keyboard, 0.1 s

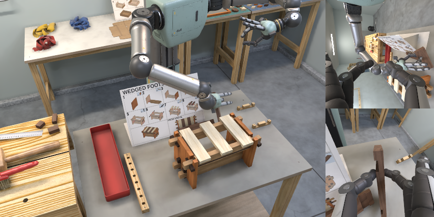R 246 1000 1217, 30 61 73, 93 -34 -11, 9, tips 0 -13 144, 23 83 143, 0 13 146, -23 78 145. L 376 686 1304, -93 34 -12, 33 94 8, 24, tips 0 22 144, 23 -101 130, 0 -20 146, -23 -99 133. Base. Camera 1995, -2 65 76, 100 3 0

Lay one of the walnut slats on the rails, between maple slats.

R> a1 r7 s2 i2 e2 l1 x9 L> a2 r5 w3 i2 e4 l1
